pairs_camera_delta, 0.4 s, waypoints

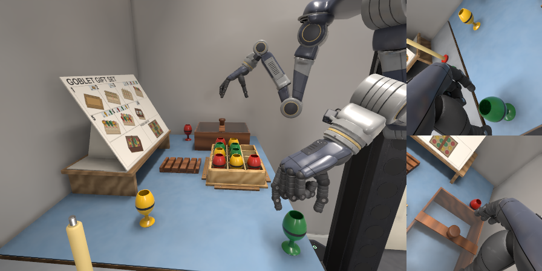R 150 -195 972, 1 95 31, -100 -2 9, 96, tips 15 -12 123, 21 106 124, 4 106 125, -13 107 122, -28 104 102. L 188 137 396, 0 99 17, 100 2 -9, 40, tips 15 -9 124, 15 -84 125, 7 -44 74, -10 -40 66, -22 -39 60. Base. Camera 364, -1 -95 -30

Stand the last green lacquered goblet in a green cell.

R: position x=+0 y=-1 z=+0 rotation rx=-0.1 ry=-0.2 rz=+0.7 thumb thumb_x=+0 thumb_y=+0 thumb_z=+0 | L: position x=+0 y=+2 z=+1 rotation rx=-0.2 ry=+0.1 rz=+0.1 grip=-2 thumb thumb_x=+0 thumb_y=-2 thumb_z=+0 index index_x=+0 index_y=+2 index_z=+0 middle middle_x=+0 middle_y=+0 middle_z=-1 ring ring_x=+0 ring_y=+0 ring_z=+0 little little_x=+0 little_y=+1 little_z=-1 | base forward=+0 left=+0 turn_left=+0.0
